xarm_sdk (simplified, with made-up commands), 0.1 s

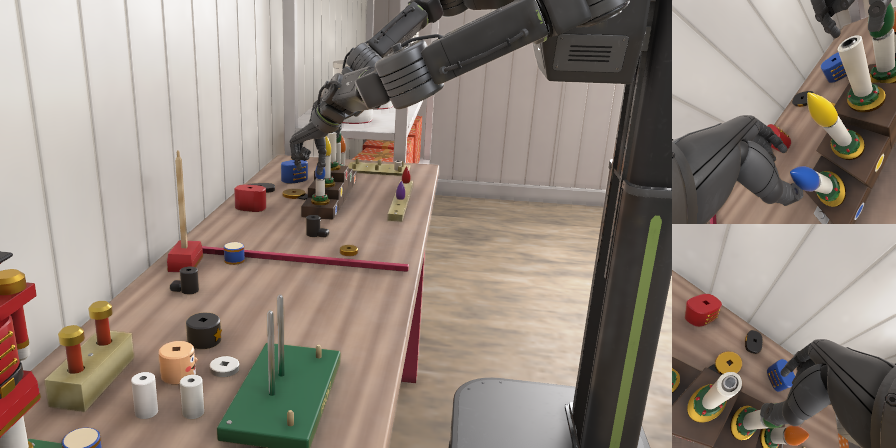R 590 -258 151, -1 1 -100, 99 -17 -1, 28, tips 15 10 104, 13 65 106, 6 37 62, -8 34 55, -18 33 50. L 588 -69 110, -1 0 -100, -94 34 1, 29, tips 9 -9 104, 13 -64 105, 5 -37 62, -8 -34 55, -18 -32 50. Base. Camera 250 1355 507, 18 -92 -34, -98 -19 1
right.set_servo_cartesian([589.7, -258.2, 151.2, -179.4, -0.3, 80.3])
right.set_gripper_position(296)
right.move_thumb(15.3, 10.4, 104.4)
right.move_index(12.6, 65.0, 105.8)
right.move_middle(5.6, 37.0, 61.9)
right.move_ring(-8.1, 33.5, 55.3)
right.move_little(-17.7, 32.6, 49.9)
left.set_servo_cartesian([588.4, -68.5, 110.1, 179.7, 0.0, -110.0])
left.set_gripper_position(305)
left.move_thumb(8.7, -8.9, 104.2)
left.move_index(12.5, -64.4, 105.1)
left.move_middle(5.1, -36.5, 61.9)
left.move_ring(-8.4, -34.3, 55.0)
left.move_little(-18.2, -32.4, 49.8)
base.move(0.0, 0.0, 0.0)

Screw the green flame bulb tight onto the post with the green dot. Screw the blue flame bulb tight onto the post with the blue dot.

right.set_servo_cartesian([600.3, -265.0, 150.2, -179.5, -0.3, 80.3])
right.set_gripper_position(236)
right.move_thumb(13.3, 16.4, 104.4)
right.move_index(12.7, 65.8, 105.0)
right.move_middle(5.6, 37.1, 62.0)
right.move_ring(-8.1, 33.4, 54.7)
right.move_little(-17.5, 32.6, 50.0)
left.set_servo_cartesian([598.7, -76.8, 109.1, 179.8, 0.0, -109.9])
left.set_gripper_position(235)
left.move_thumb(11.7, -15.9, 105.1)
left.move_index(12.1, -63.8, 105.0)
left.move_middle(5.6, -36.4, 62.1)
left.move_ring(-8.4, -34.4, 54.7)
left.move_little(-18.0, -32.5, 49.9)
